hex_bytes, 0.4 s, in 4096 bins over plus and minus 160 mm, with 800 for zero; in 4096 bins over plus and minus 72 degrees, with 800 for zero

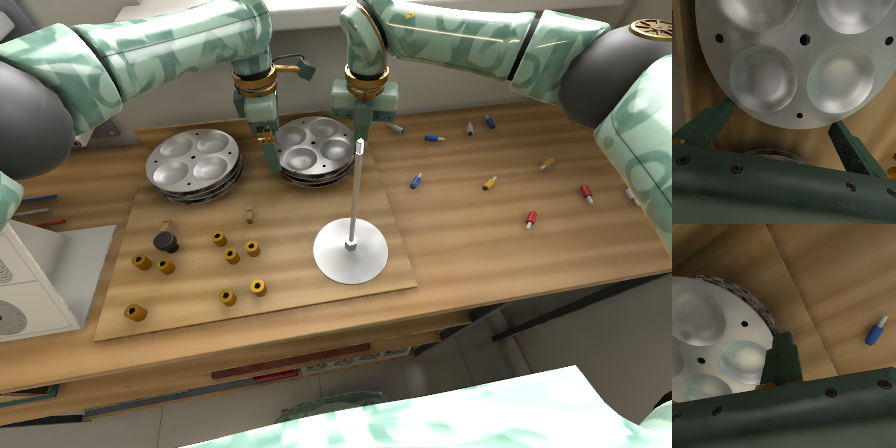R 49 378 441, 0 100 0, 100 0 -10, 0. L -125 376 440, 3 100 1, 14 0 -99, 110. Base. Camera 438, 0 84 55, 100 0 0

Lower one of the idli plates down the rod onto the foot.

7A582B6537FC7FF7DEFF882189565B8018047D8007800800800
